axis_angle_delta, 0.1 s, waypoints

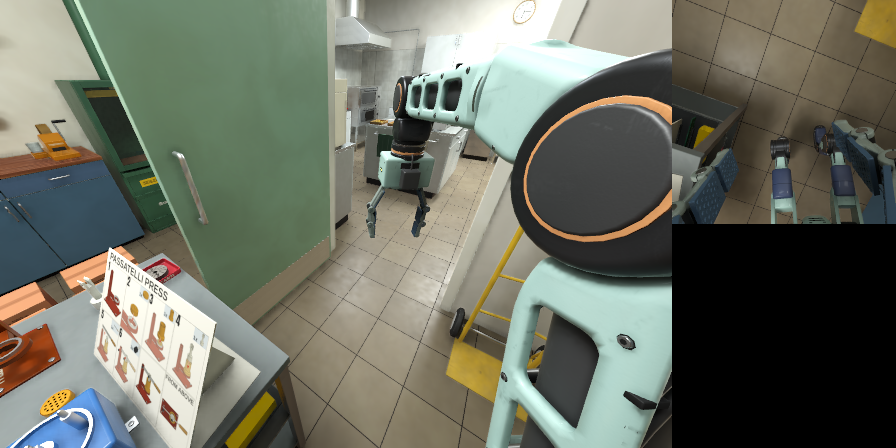R 475 112 1157, 0 0 -100, 23 -97 0, 95. Base. Head 12 33. Camera 6 154 1467, 82 18 -55, 22 -98 0

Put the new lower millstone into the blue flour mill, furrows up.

position: 0.1 0.0 -0.1; rotation: -0.94 0.33 0.04 0.1
base: -2.4 0.9 -2.7
